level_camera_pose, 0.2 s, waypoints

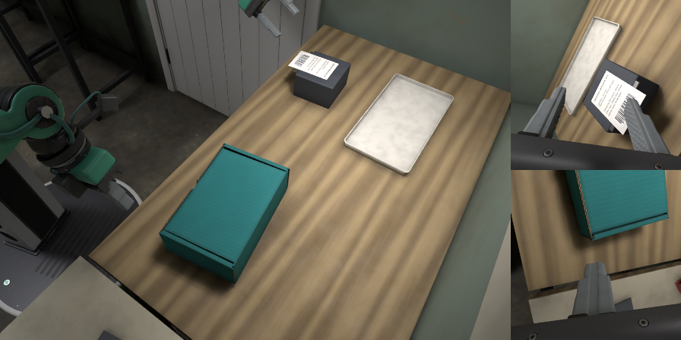R -224 534 329, 35 93 -7, 82 -34 -46, 0. L 70 539 860, 65 45 -61, -55 83 2, 64. Base. Camera 1502, -1 81 59, 100 1 0
R444634332535593493582466454000 L517635465565545439445583502064 B500500500

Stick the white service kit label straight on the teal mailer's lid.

L519636472565535432457590506074
